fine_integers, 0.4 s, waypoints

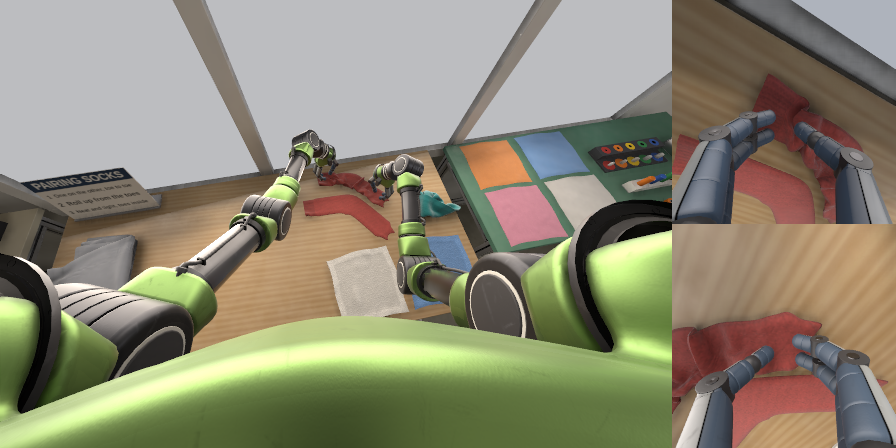R 584 -232 837, 0 0 -100, -74 -67 0, 21, tips 0 -20 145, 12 18 146, -12 20 146. L 695 -16 840, 0 0 -100, 46 -89 0, 21, tips 0 20 145, 12 -18 146, -12 -18 146. Base. Head -5 66. Camera 94 -6 1653, 40 -4 -91, -9 -100 0
58379,-23182,83680,28715,-12697,-58,2111,0,-1966,14516,1151,1750,14614,-1152,1961,14625,69547,-1596,83956,-30513,-7434,70,2057,0,2008,14508,1152,-1768,14642,-1151,-1750,14631,0,0,0,-874,11504

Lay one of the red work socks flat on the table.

57725,-23524,83529,28716,-12692,-79,2990,0,-2417,14570,1152,2267,14676,-1151,2317,14662,70146,-650,83899,-30618,-6921,81,3031,0,2459,14565,1151,-2321,14672,-1152,-2312,14665,-8,-13,-3,-863,11502
